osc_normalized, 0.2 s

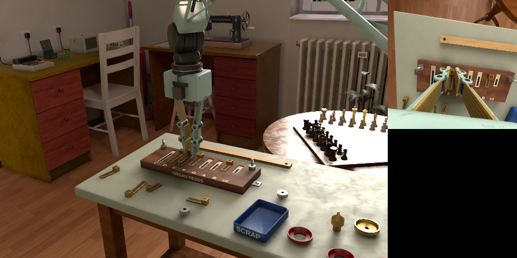R 768 -553 818, 0 0 -100, -100 -1 0, 15. Base. Camera 147 381 1326, 51 -78 -37, -85 -53 -4

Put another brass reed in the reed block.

[-0.001, 0.001, -0.015, 0.000, 0.000, 0.000, 0.91, 0.000, 0.000, 0.000]
